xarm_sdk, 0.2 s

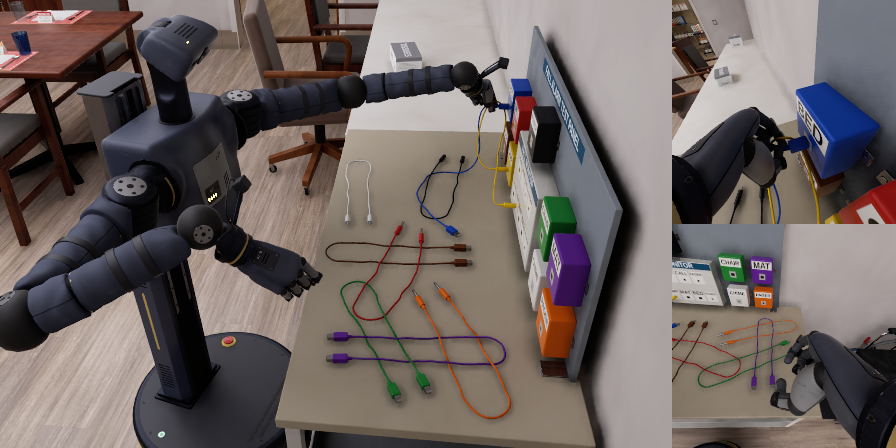R 437 -250 226, 4 50 -86, 100 -7 0, 14, tips 18 26 107, 18 67 108, 6 43 75, -10 40 67, -21 39 59. L 646 693 179, 46 21 -86, 25 -96 -10, 0, tips 12 -45 104, 20 -49 106, 6 -44 64, -10 -41 57, -22 -41 52. Base. Camera 839 -1013 941, -32 76 -57, 93 36 -4
right.set_servo_cartesian([436.7, -250.1, 225.6, 180.0, -30.2, 85.9])
right.set_gripper_position(127)
right.move_thumb(17.5, 26.1, 106.6)
right.move_index(17.6, 67.4, 107.8)
right.move_middle(6.1, 43.4, 74.5)
right.move_ring(-9.9, 40.0, 66.6)
right.move_little(-21.3, 39.0, 59.2)
left.set_servo_cartesian([645.7, 692.6, 179.0, -173.2, -29.9, 11.2])
left.set_gripper_position(0)
left.move_thumb(11.6, -44.7, 103.6)
left.move_index(19.8, -48.8, 106.0)
left.move_middle(6.4, -43.8, 63.9)
left.move_ring(-9.6, -41.1, 57.2)
left.move_little(-21.6, -40.9, 51.9)
base.move(0.0, 0.0, 0.0)

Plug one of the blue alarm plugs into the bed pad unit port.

right.set_servo_cartesian([440.0, -249.4, 224.0, 180.2, -30.1, 85.8])
right.set_gripper_position(128)
right.move_thumb(17.5, 25.9, 106.7)
right.move_index(17.6, 67.5, 107.9)
right.move_middle(6.1, 43.5, 74.7)
right.move_ring(-9.9, 40.1, 66.8)
right.move_little(-21.1, 39.0, 59.0)
left.set_servo_cartesian([657.2, 690.0, 178.0, -173.3, -29.8, 10.4])
left.move_thumb(23.1, -70.5, 79.0)
left.move_index(26.8, -21.8, 78.0)
left.move_middle(6.3, -44.2, 63.2)
left.move_ring(-9.6, -41.9, 55.8)
left.move_little(-21.4, -41.3, 51.1)
base.move(0.1, 0.0, 0.0)
